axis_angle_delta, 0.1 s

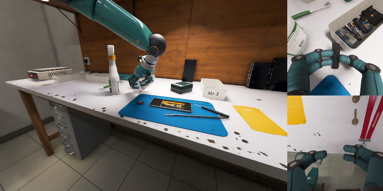R 488 -232 838, 1 -2 -100, 25 -97 3, 35, tips 0 -27 129, 12 26 130, -12 26 130. L 597 375 781, 32 56 -77, 86 -51 -2, 12, tips 0 17 129, 12 -12 131, -12 -13 131. Base. Head 34 21. Camera 170 52 930, 77 53 -35, 56 -83 0

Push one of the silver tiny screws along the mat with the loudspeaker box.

right position: 0.0 0.0 0.0; gripper: 3.5; thumb: 0.0 0.0 0.0; index: 0.0 0.1 0.0; middle: 0.0 0.1 0.0
left position: 0.0 0.0 -0.3; rotation: -0.02 0.04 -1.00 0.4; gripper: 1.0; thumb: 0.0 -0.1 0.0; index: 0.0 0.0 -0.1; middle: 0.0 0.1 -0.1
base: 0.0 0.0 0.0
